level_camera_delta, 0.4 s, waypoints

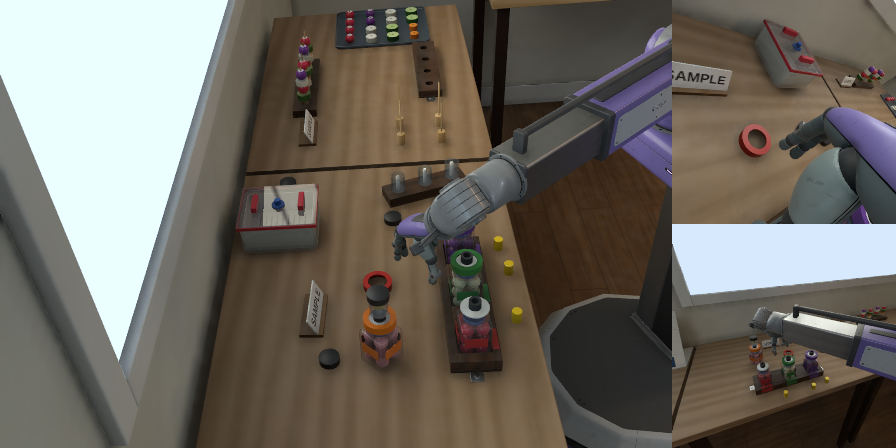R 65 954 1021, 3 100 1, -58 1 81, 74, tips 15 3 122, 24 92 122, 6 92 123, -9 31 78, -18 32 70. Base. Camera 1071, -5 64 77, 100 9 0

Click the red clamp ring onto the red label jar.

R430563562500500503500t500499500i500501500m500500500r500500500l501500500
